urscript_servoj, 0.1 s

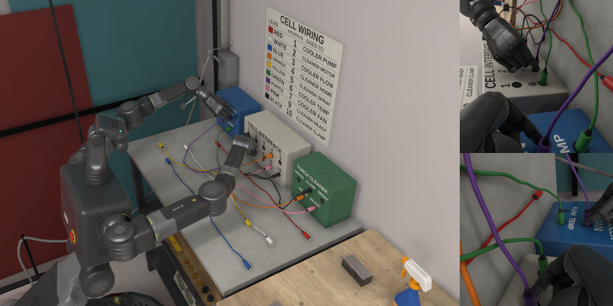R joints 103 0 -86 44 97 -39 -68, 744 106 56, 71 4 -70, -6 100 -1, 6, tips 17 33 124, 15 63 125, 7 45 63, -10 43 56, -22 42 51. L joints 110 39 -87 39 132 -66 -114, 743 326 116, 70 -4 -71, 5 100 0, 7, tips 16 -31 124, 16 -61 126, 7 -45 63, -10 -43 56, -22 -42 51. Torso joints 172. Base. Camera -131 -1243 1215, 40 70 -59, 87 -49 0
servoj([1.8062, -0.0002, -1.5062, 0.7705, 1.6860, -0.6853, -1.1932]) # right
rq_move(238) # right
set_thumb([0.017, 0.033, 0.124]) # right
set_index([0.015, 0.063, 0.125]) # right
set_middle([0.007, 0.045, 0.063]) # right
set_ring([-0.010, 0.043, 0.056]) # right
set_little([-0.022, 0.042, 0.051]) # right
servoj([1.9251, 0.6872, -1.5248, 0.6887, 2.2964, -1.1568, -1.9846]) # left
rq_move(237) # left
set_thumb([0.016, -0.031, 0.124]) # left
set_index([0.016, -0.061, 0.126]) # left
set_middle([0.007, -0.045, 0.063]) # left
set_ring([-0.010, -0.043, 0.056]) # left
set_little([-0.022, -0.042, 0.051]) # left
set_torso([0.172])
set_base([0.000, 0.000, 0.0000])

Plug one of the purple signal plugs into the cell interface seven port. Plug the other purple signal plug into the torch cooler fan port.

servoj([1.8625, 0.0435, -1.5950, 0.8841, 1.6604, -0.6512, -1.0351]) # right
rq_move(203) # right
set_thumb([0.016, 0.024, 0.124]) # right
set_index([0.015, 0.071, 0.125]) # right
set_middle([0.007, 0.044, 0.069]) # right
set_ring([-0.010, 0.041, 0.061]) # right
set_little([-0.022, 0.041, 0.054]) # right
servoj([1.9493, 0.7634, -1.5455, 0.8412, 2.2643, -1.0921, -1.8826]) # left
rq_move(219) # left
set_thumb([0.015, -0.027, 0.124]) # left
set_index([0.015, -0.066, 0.125]) # left
set_middle([0.007, -0.044, 0.069]) # left
set_ring([-0.010, -0.040, 0.061]) # left
set_little([-0.021, -0.039, 0.055]) # left
set_base([0.000, 0.000, 0.0001])
